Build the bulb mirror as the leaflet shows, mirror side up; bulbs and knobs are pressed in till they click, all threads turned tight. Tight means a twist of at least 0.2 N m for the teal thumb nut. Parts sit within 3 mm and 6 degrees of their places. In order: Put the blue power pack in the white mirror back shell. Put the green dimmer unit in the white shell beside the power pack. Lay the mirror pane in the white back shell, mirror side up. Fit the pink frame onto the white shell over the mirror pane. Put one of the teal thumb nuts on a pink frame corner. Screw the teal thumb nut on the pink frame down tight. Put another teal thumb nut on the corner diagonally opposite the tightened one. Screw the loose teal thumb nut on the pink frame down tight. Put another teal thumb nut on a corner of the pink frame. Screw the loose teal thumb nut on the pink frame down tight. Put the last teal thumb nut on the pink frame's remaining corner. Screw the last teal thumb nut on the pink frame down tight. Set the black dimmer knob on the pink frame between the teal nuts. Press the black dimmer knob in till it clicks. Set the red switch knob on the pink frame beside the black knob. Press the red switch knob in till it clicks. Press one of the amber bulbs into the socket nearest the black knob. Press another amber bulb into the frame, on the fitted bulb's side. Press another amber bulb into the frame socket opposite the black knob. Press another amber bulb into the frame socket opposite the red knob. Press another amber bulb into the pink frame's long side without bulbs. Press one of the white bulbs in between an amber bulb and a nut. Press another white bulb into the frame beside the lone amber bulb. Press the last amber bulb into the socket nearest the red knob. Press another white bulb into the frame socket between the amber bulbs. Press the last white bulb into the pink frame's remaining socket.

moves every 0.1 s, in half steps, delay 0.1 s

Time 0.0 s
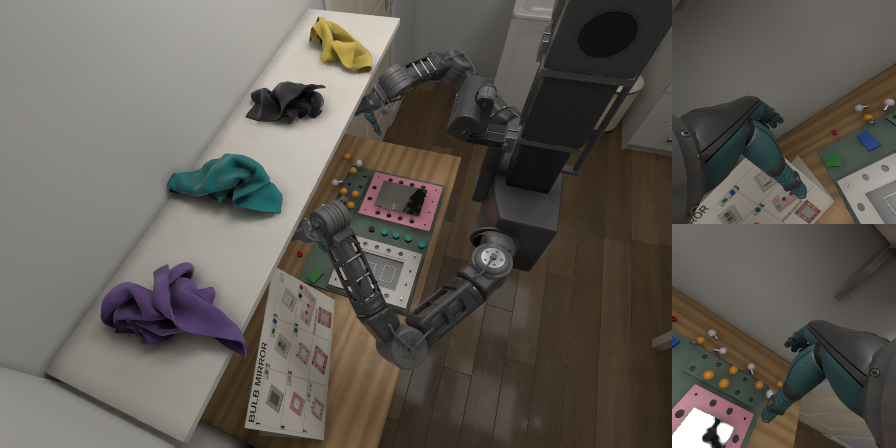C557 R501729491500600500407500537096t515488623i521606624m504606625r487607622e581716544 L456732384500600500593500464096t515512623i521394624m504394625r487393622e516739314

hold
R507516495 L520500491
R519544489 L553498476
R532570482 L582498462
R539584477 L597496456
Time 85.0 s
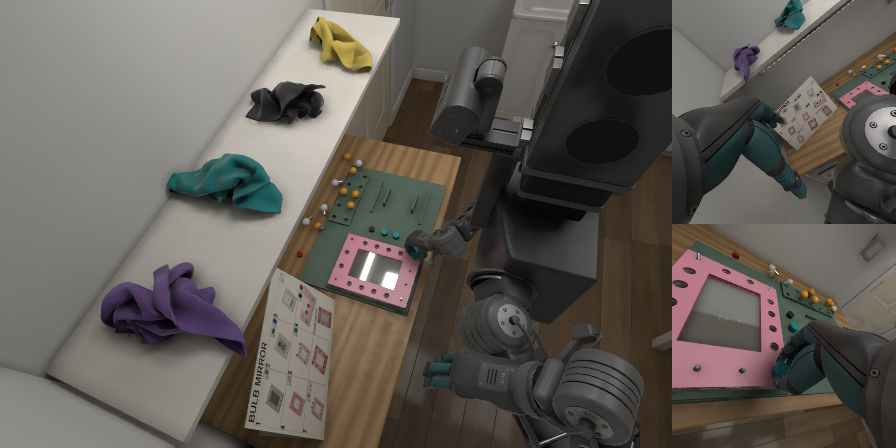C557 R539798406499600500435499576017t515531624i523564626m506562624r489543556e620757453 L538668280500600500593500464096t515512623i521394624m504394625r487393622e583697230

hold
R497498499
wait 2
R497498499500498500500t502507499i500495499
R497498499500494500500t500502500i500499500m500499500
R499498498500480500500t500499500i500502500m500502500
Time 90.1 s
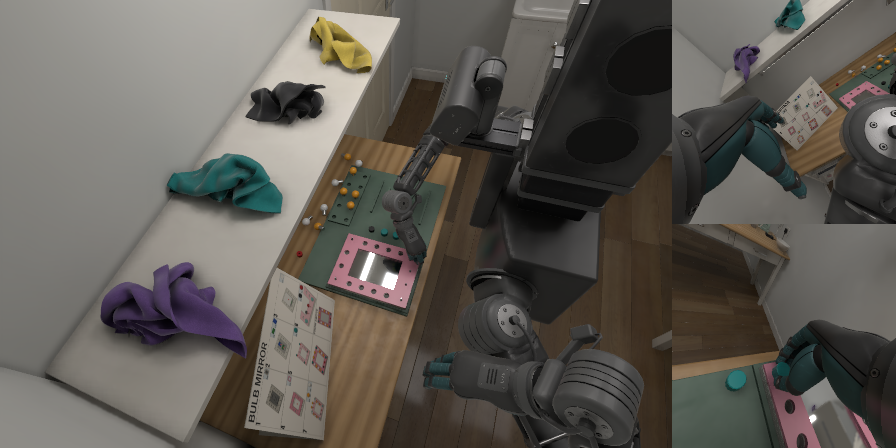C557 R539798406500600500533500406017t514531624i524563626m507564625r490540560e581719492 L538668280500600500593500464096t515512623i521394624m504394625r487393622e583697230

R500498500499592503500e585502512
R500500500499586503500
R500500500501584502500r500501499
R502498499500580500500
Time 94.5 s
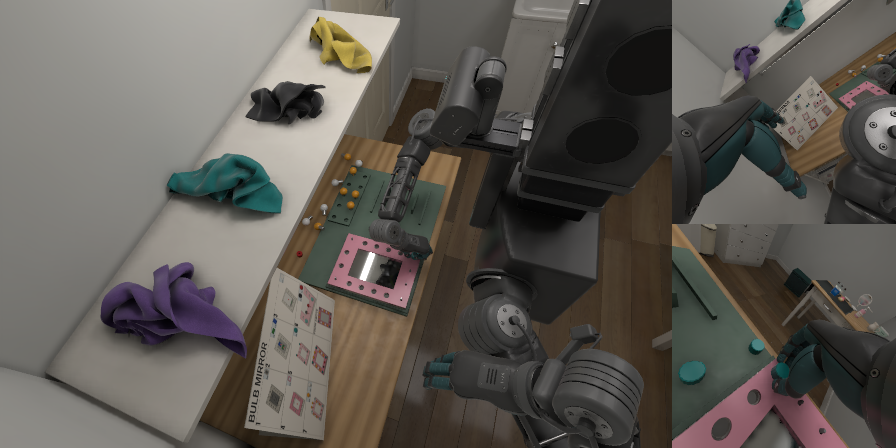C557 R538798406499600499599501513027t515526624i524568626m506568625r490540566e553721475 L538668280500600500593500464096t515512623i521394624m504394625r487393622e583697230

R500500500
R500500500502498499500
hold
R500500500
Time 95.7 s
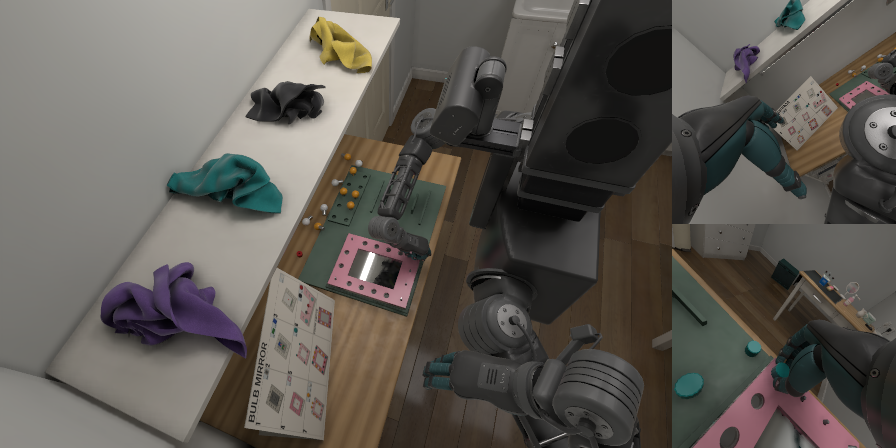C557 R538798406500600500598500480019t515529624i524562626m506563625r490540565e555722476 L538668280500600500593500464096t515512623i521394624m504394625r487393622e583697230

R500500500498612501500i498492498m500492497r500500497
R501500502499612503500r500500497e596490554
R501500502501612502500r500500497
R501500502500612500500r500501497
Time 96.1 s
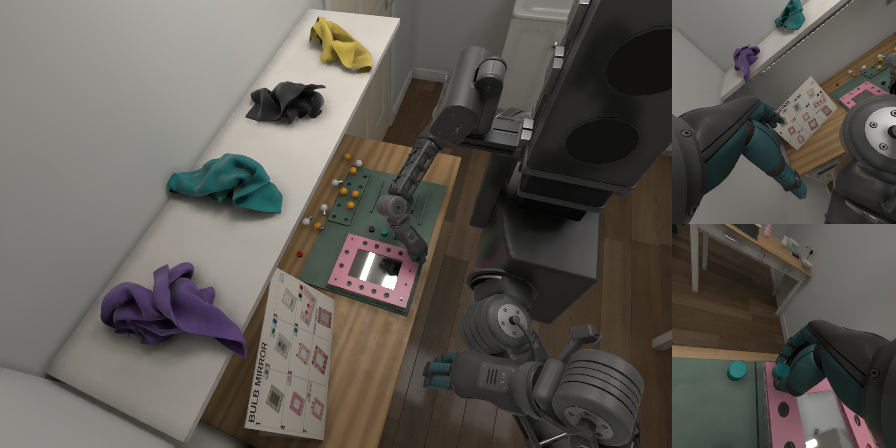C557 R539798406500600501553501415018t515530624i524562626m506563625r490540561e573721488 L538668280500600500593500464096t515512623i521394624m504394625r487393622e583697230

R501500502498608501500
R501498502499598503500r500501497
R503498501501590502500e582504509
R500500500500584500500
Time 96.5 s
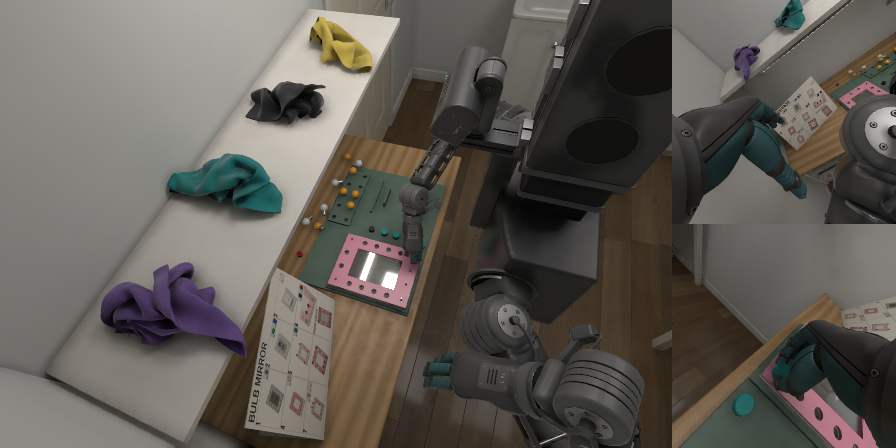C557 R539798407500600500481500402018t515530624i524562626m506563625r490541557e592718495 L538668280500600500593500464096t515512623i521394624m504394625r487393622e583697230

R502500499500582500500i499491497r500501499
R502500499501582502500
R504500499501586502500
R502500499501590502500
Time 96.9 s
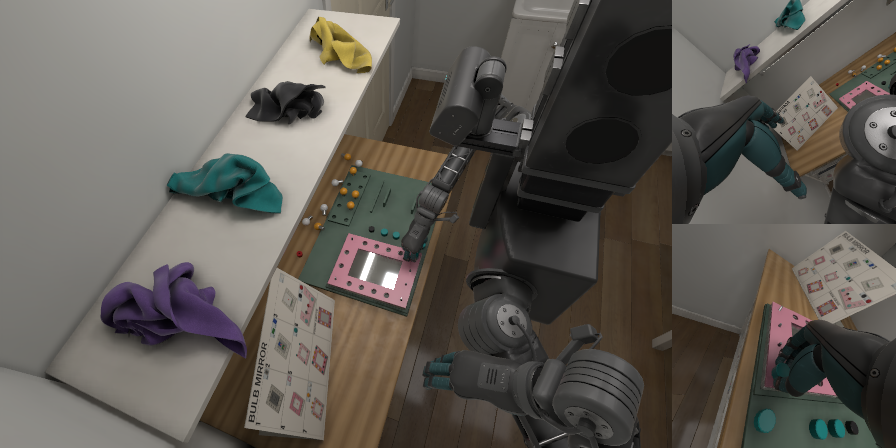C557 R539798406500600500429500430017t514530624i524561626m506563625r490542556e607723493 L538668280500600500593500464096t515512623i521394624m504394625r487393622e583697230

R502500499502598499500
R502498499502606499500
R502498499503612501500
R501498497503614501500
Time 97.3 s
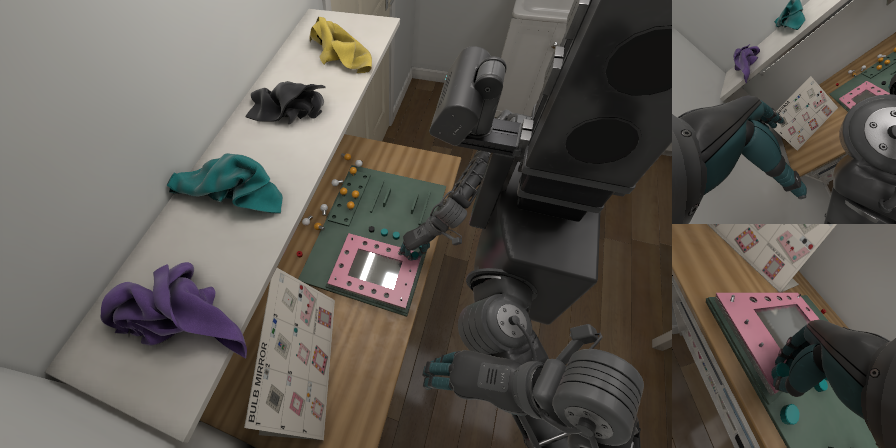C557 R539798406500600499400500495017t515530624i524561626m506563625r490542556e618735482 L538668280500600500593500464096t515512623i521394624m504394625r487393622e583697230

R501498497502614499500e517592370
R501498497502614499500
R503498497502586499500
R503498497502542499500
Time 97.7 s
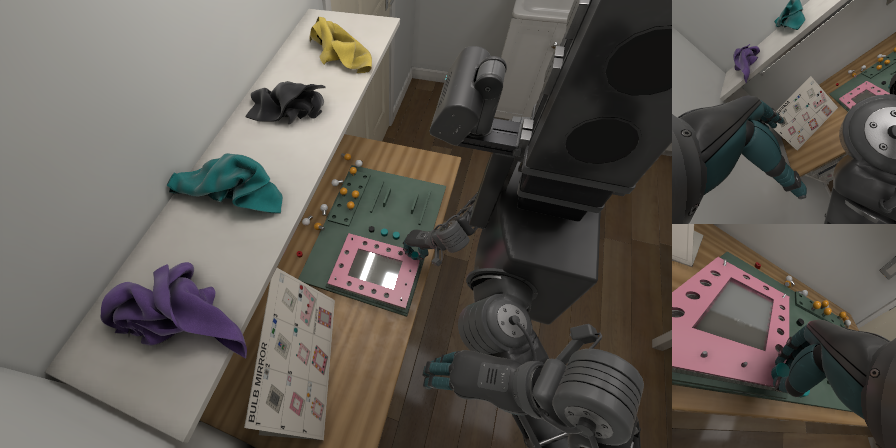C557 R539798406499600499427500568017t515530624i524561626m506563625r490542556e623754457 L538668280500600500593500464096t515512623i521394624m504394625r487393622e583697230

hold
Rt503514497r500501500
Rt503513497i498493498
Rt501506499i499497499m500497499
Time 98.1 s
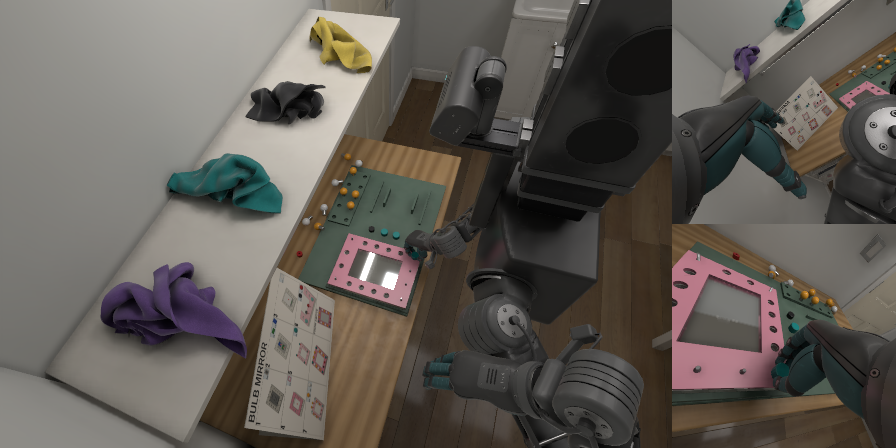C557 R539798406499600500434499575017t515529624i524561626m506563625r490543556e623757450 L538668280500600500593500464096t515512623i521394624m504394625r487393622e583697230

R502498499499496498500t499500500i500500499m500501500r500499500
R502498499500486500500t499497500i500502500m500502500
R500500500500474500500t500496500i500503500m500503500e497484537
R500500500500446500500
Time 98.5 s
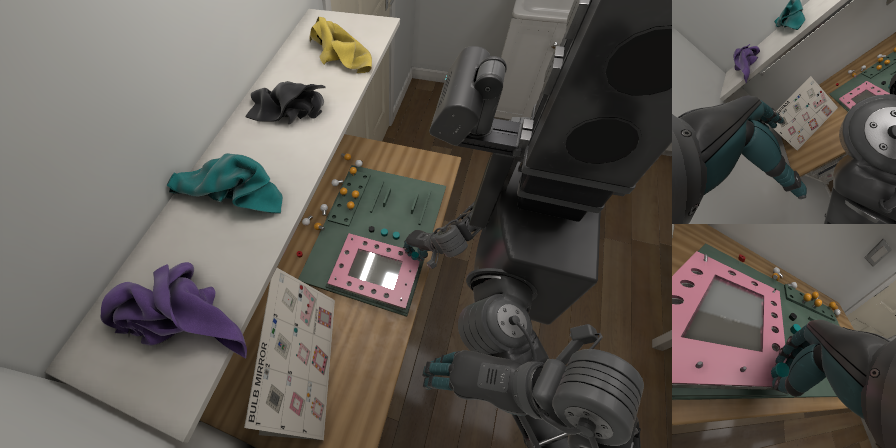C557 R539798406499600500429499571022t515528624i524564626m506565626r490542556e623756451 L538668280500600500593500464096t515512623i521394624m504394625r487393622e583697230

R498500501500414500500t500500499
R501500504500394500500i500503500m500502500r500499504
R501498502500388500500t499500500r500499505e479408623
R501498502498388501500t500499501r500499505
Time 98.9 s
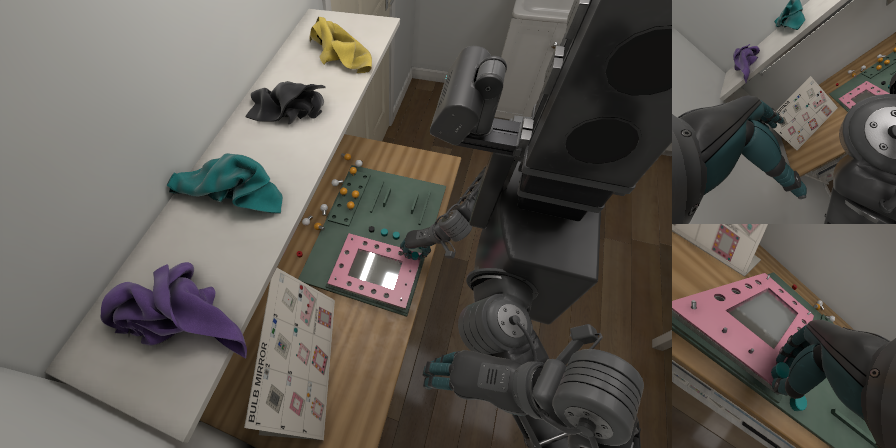C557 R539798406500600501401500516026t515527624i524567626m506568626r490542558e622746470 L538668280500600500593500464096t515512623i521394624m504394625r487393622e583697230

R501500502498388501500r500499506
R501500502498392501500r500499505
R498498501498402501500
R496498501497412499500
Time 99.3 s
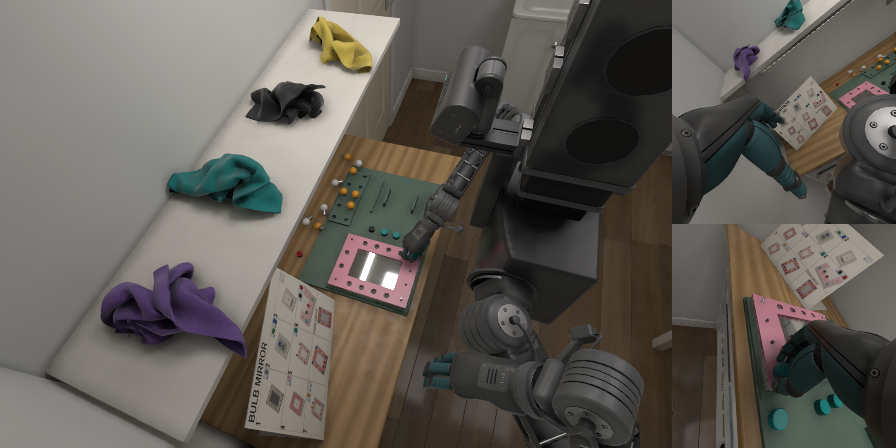C557 R539798406499600501419500441028t515526625i524568626m506568626r490540565e614728489 L538668280500600500593500464096t515512623i521394624m504394625r487393622e583697230

R496498501497416499500
R496498501498416501500
R498500501498412501500
R499500498499408498500
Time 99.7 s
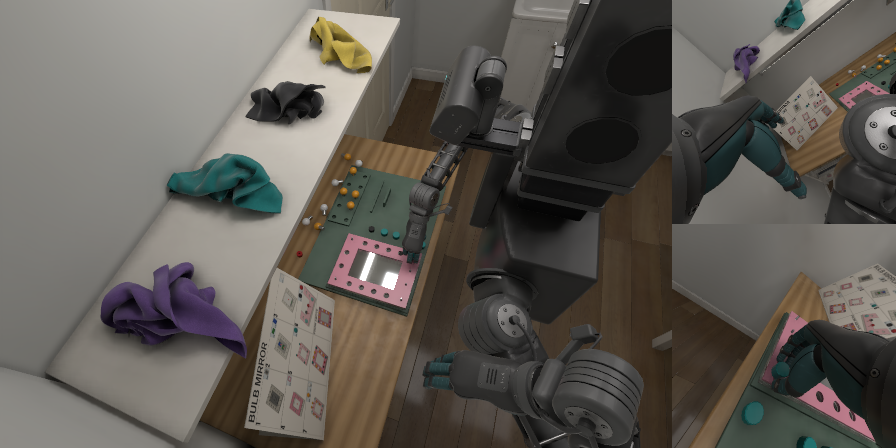C557 R539798407499600501461500408028t515526625i524568626m506568626r490540566e600720495 L538668280500600500593500464096t515512623i521394624m504394625r487393622e583697230

R497500499499402498500
R497500499499394498500
R499500498499390498500
R499498496500386500500e395510457
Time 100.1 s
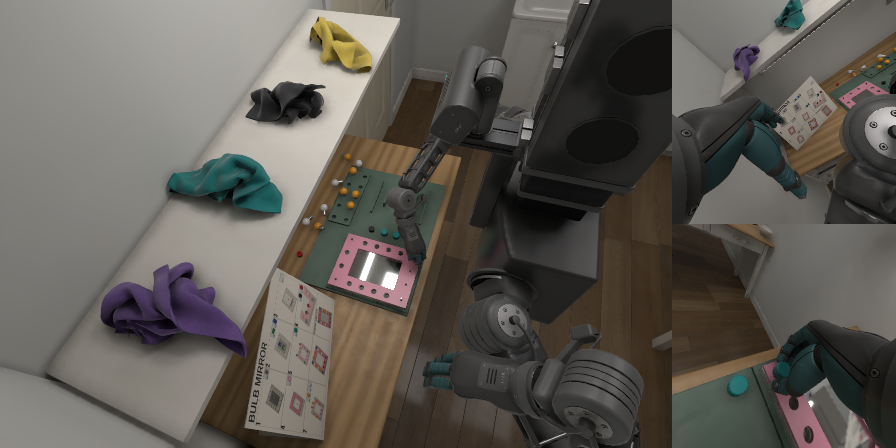C557 R539798407499600500538501408028t515526625i524568626m506568626r490540566e584720492 L538668280500600500593500464096t515512623i521394624m504394625r487393622e583697230

R499498498500386500500
R497500499502386499500
R499500498502386499500
R499500496502386499500e411492437
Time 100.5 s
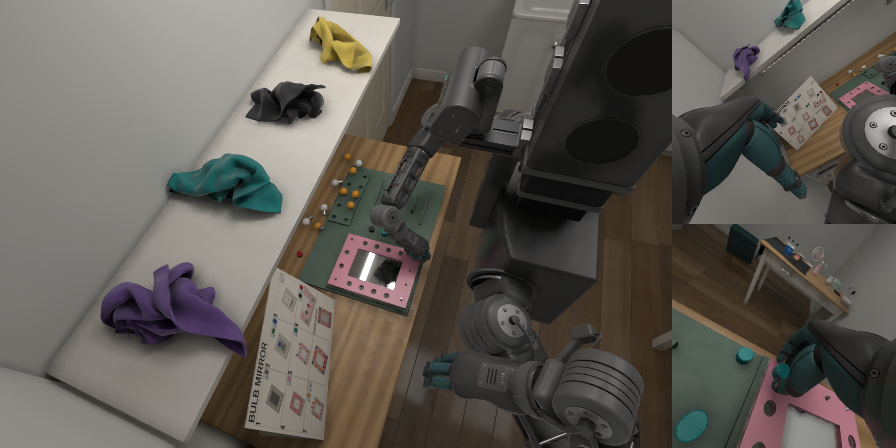C557 R539798406499600499594501465028t515526625i524568626m506568626r490540566e564722482 L538668280500600500593500464096t515512623i521394624m504394625r487393622e583697230

R497500499502394499500
R497498499504432499500
R500500500502472499500
hold
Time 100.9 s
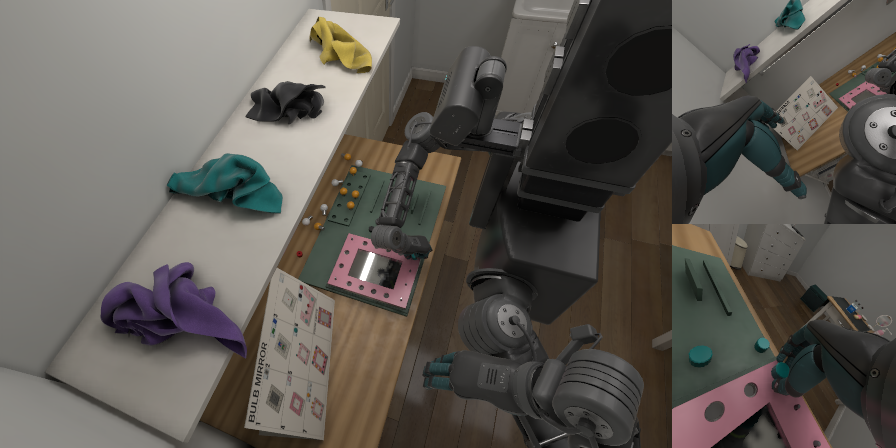C557 R538798406500600500597501523028t515526625i524568626m506568626r490540566e550721472 L538668280500600500593500464096t515512623i521394624m504394625r487393622e583697230

hold
R500498500502504499500t500506500i499493500m500494500
R500498500500508500500
R500500500500518500500t500506500i500493500m500494500
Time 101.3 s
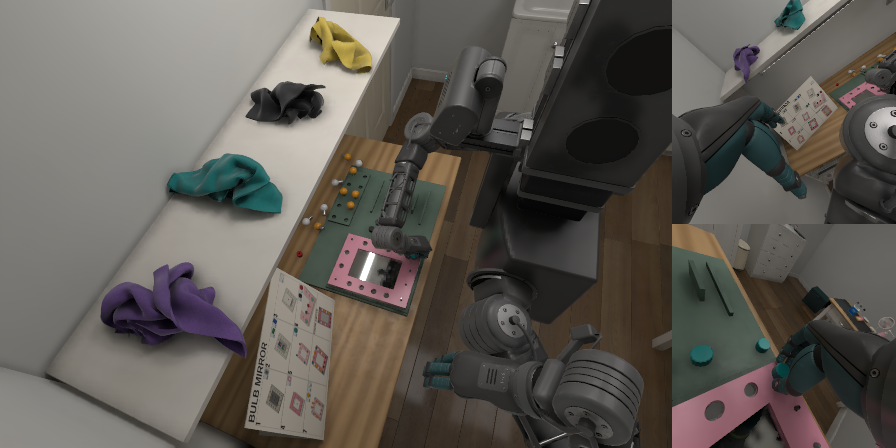C557 R538798406500600500597500524022t515528625i524565626m506565626r490540566e549721471 L538668280500600500593500464096t515512623i521394624m504394625r487393622e583697230

R500500500500534500500t500505499i500496499m500497499
R500502500500566500500t502516495i499492497m499492496r500500498
R500502500500596500500t503526490i498487495m499487494r500500497
R501500502500610500500t504528488i497485494m499486493r500500497e579502559
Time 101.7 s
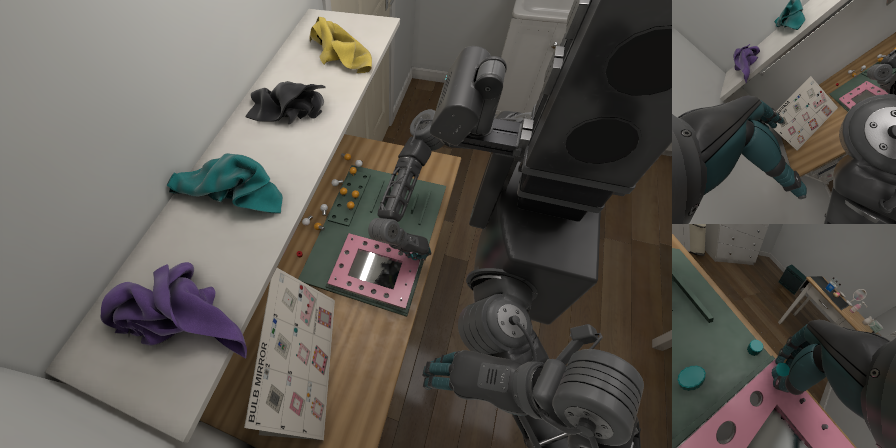C557 R538798406500600500599501488018t515530625i524562626m506563626r490540564e554722475 L538668280500600500593500464096t515512623i521394624m504394625r487393622e583697230

R500500500498610501500t504528489i497485495m500485494r500500497
R500500500498610501500r500500497
R500498500500612500500t503520493i498489496m499488495
R500500500500612500500t503521493r500501497
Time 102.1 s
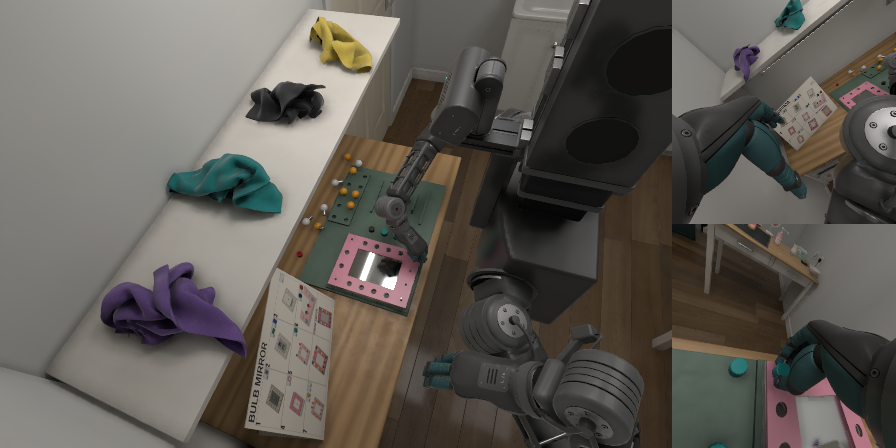C557 R539798407500600500560500420016t514531624i524561626m507563626r490540560e572722487 L538668280500600500593500464096t515512623i521394624m504394625r487393622e583697230

R500500500501610502500t504520493m499489495e591480535
R498498501499600503500t504523492m500488495r500501497
R498498501498592501500t506526491i497488496m500486494r500501498
R498498501500586500500t507528489i497486495m499484493
